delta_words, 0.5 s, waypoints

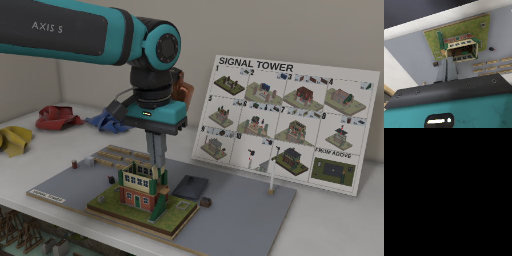R -60 318 646, 4 100 8, -89 0 45, 2. Camera 450, 1 36 93, 100 -2 0

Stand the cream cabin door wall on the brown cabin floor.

R right 2 down 28 away 4 tipnear 4 tipleft 2 close 2
